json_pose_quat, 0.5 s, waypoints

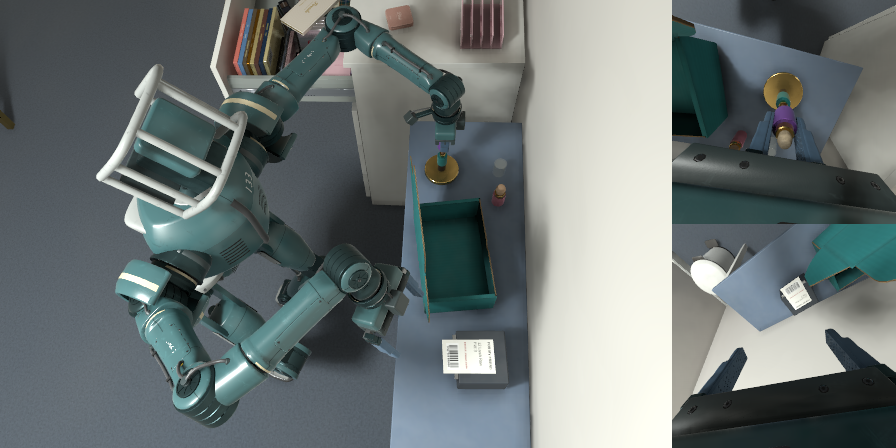R 523 -91 386, 44 0 -90, 0 100 0, 110. L 419 442 143, 1 1 -100, -31 95 1, 28. Base. Camera 653 -362 1456, -27 34 -90, 91 40 -13
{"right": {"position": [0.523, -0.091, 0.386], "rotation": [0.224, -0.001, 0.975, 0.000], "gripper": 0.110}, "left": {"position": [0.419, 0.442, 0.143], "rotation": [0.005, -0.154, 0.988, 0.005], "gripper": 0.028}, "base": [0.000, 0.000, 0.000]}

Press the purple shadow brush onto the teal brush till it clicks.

{"left": {"position": [0.417, 0.439, 0.139], "rotation": [0.002, -0.157, 0.988, 0.003], "gripper": 0.000}}
